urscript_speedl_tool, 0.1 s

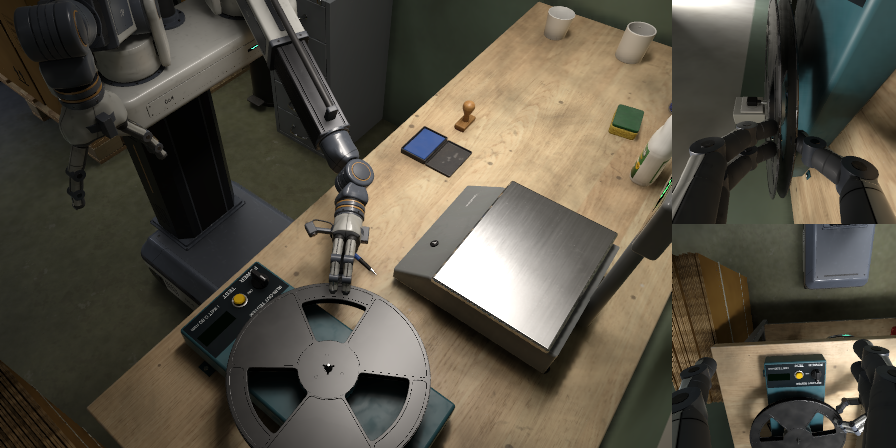R -346 586 578, 0 100 0, 63 0 78, 126, tips 0 -75 146, 12 74 147, -12 74 147. L 8 804 496, -12 16 -98, 2 99 16, 11, tips 0 15 146, 12 -13 145, -12 -13 145. Camera 897, 0 78 63, 100 0 0

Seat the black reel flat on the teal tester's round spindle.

speedl(in_tool([-0.053, 0.029, 0.050, 0.00, 0.00, 0.00]), a=5) # right
rq_move(30) # right
set_thumb([0.000, 0.040, 0.000]) # right
set_index([0.000, -0.040, 0.000]) # right
set_middle([0.000, -0.040, 0.000]) # right
speedl(in_tool([0.000, 0.002, -0.009, 0.00, 0.00, 0.00]), a=5) # left
rq_move(255) # left
set_thumb([0.000, 0.100, 0.040]) # left
set_index([0.000, -0.090, 0.040]) # left
set_middle([0.000, -0.100, 0.050]) # left
